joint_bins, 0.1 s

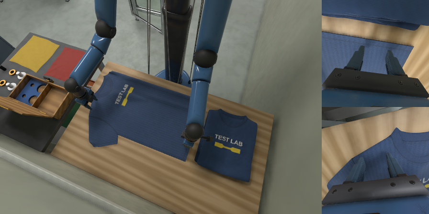R joints 12 20 59 0 -78 -101, 532 -311 843, 0 0 -100, -100 1 0, 55. L joints 11 20 58 0 -78 -102, 535 308 842, 0 0 -100, 100 -1 0, 55. Torso joints 831. Base. Camera 731 264 1759, -33 -17 -93, -37 93 -4

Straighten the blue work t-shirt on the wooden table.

128 128 127 128 129 128 149 128 128 127 128 129 128 148 128 128 128 128
